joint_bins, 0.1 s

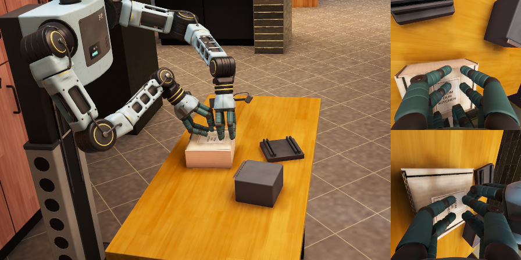R joints 20 8 -62 106 -11 -89 59, 440 28 98, 61 3 -79, 79 3 61, 10, tips 18 -8 132, 19 19 131, -19 19 131, -19 -8 131. L joints 70 25 -93 82 83 -56 147, 508 9 87, 7 -37 -93, 2 -93 37, 14, tips 18 15 131, 19 -15 131, -19 -16 131, -19 15 131. Torso joints 790. Base. Camera 748 -1365 791, -22 87 -44, 98 20 -8

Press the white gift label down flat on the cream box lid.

129 128 127 124 129 131 130 33 128 128 128 128 128 128 128 128 128 128 128 128 128 128 128 129 127 129 129 33 128 128 128 128 128 128 128 128 128 128 128 128 128 128 128 128
